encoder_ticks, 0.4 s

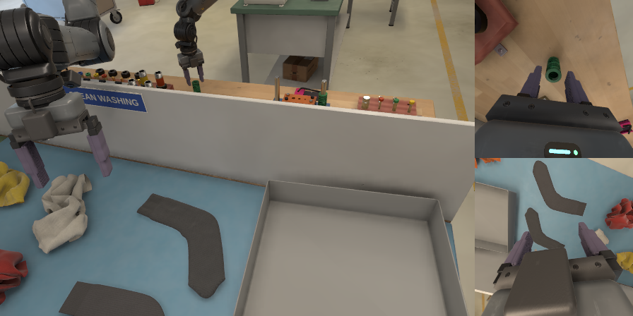R joints 25 -2 -1 92 -6 -103 7, 598 -221 386, 24 0 -97, 0 -100 0, 94. L joints -43 2 -83 60 56 -36 56, -252 -25 78, 0 0 -100, -28 96 0, 47. Torso joints 786. Base. Camera 1017 15 727, -75 6 -66, 16 98 -9
2332,2031,2036,3091,1981,881,2128,94,1560,2071,1102,2734,2685,1641,2685,47,786,0,0,2048

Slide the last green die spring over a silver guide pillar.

2332,2031,2036,3091,1981,881,2128,94,1566,2059,1113,2705,2664,1652,2701,47,786,0,0,2048
